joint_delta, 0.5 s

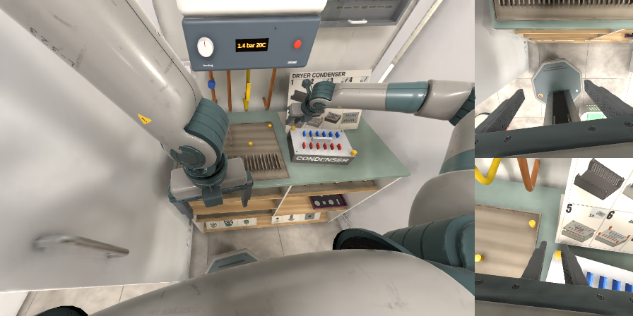R joints 93 64 -109 111 -124 59 -113, 663 -416 120, 51 -7 -86, -14 -99 0, 32. L joints 147 -5 -122 142 -61 29 -68, 280 -3 233, 0 0 -100, 0 -100 0, 128. Torso joints 757. Camera 127 -20 634, 59 -13 -80, -22 -97 0

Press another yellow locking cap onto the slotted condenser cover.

R431384510429366482619500 L501501504499505504498500 T498
